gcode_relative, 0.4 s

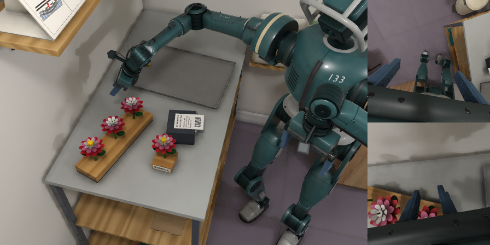R 483 -596 179, 35 -44 -82, -77 -64 1, 36. L 390 147 400, 0 0 -100, 0 -100 0, 110. Base. Camera 997 346 1197, -44 -47 -76, -73 68 0

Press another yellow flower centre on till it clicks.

T1 G91 G1 X-77.4 Y-48.2 Z-11.2 A-0.1 B0.0 C-7.2 S35.6
